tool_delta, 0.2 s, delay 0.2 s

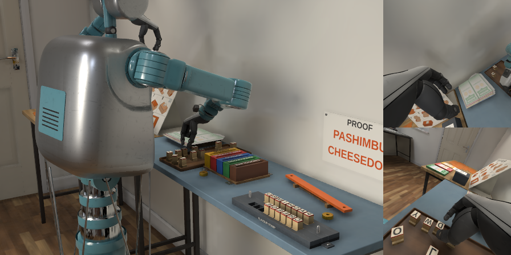R -35 526 1863, -29 94 -18, -52 0 85, 15, tips 15 26 124, 16 68 126, 7 44 74. L -172 160 2001, 0 100 0, -77 0 -64, 39, tips 15 -19 124, 24 -74 125, 6 -74 125. Base. Camera 589, -1 24 97, 100 3 0

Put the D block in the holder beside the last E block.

R499505518500500501499t500500500i500500500m500500500 L500500500500500500499t500500500i500501500m500500500 B500500500
